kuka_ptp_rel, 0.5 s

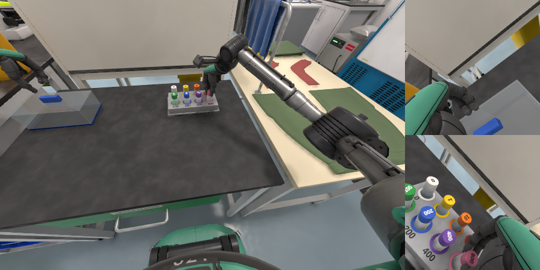R joints 73 29 -53 82 47 -75 25, 658 -121 906, -2 -1 -100, 97 25 -2, 17, tips 15 30 124, 24 60 125, 6 62 125, -10 43 56, -22 42 51. L joints 94 60 -71 59 82 -63 -2, 655 491 977, 1 -1 -100, -100 -1 -1, 39, tips 15 -20 124, 24 -74 125, 7 -74 125, -10 -41 66, -21 -39 59. Torso joints 207. Base. Head -8 42. Camera 155 -11 1248, 61 -10 -78, -14 -99 2

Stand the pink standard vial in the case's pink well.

R: PTP_REL {A1 -0.15, A2 -0.04, A3 0.06, A4 0.02, A5 -0.12, A6 0.04, A7 0.00}
R: GRIP(2.0)
L: PTP_REL {A1 0.01, A2 -0.03, A3 0.00, A4 -0.05, A5 0.00, A6 -0.01, A7 -0.02}
L: GRIP(39.6)
